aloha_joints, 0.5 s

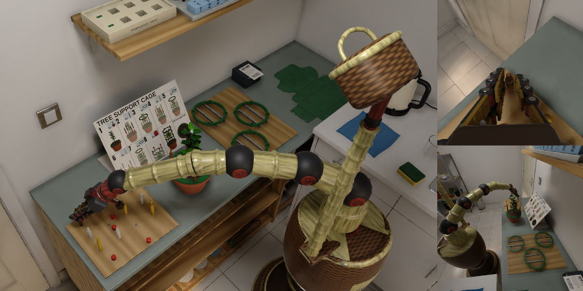R joints -59 60 12 40 -2 27 4, 546 863 91, 34 55 -76, 84 -54 -1, 19. Torso joints 177. Camera -411 935 1463, 54 -39 -75, -53 -85 6
[-1.037, 1.053, 0.202, 0.707, -0.040, 0.471, 0.065, 0.15, 0.177]

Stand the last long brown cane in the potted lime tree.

[-1.036, 1.053, 0.202, 0.707, -0.040, 0.470, 0.065, 0.00, 0.177]
